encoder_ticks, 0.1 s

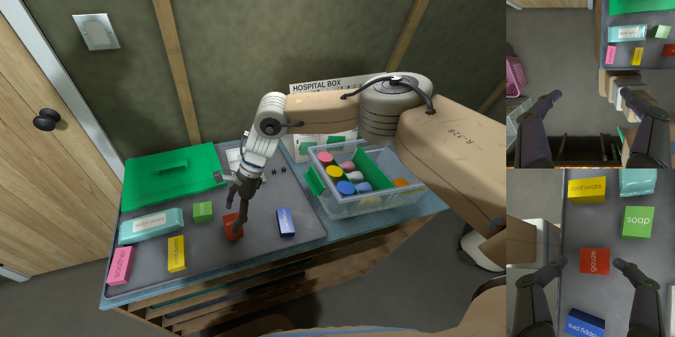R joints 89 15 -105 75 -57 23 158, 407 -65 92, -17 41 -90, 98 -3 -20, 70, tips 0 -44 146, 0 43 147. L joints 154 32 -139 95 -82 49 -136, 368 350 384, 0 0 -100, 0 -100 0, 91, tips 0 54 146, 0 -53 147. Torso joints 530. Base. Head -18 46. Camera 97 -24 600, 66 -22 -72, -31 -95 0
3057,2219,849,2899,1398,2305,3848,70,0,-44,146,0,43,147,3804,2409,471,3131,1116,2605,497,91,0,54,146,0,-53,147,530,0,0,2048,1843,2570

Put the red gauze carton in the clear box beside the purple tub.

3054,2217,847,2893,1400,2305,3845,71,0,-44,146,0,43,147,3804,2409,471,3131,1116,2605,497,92,0,55,146,0,-54,147,530,0,0,2048,1844,2571
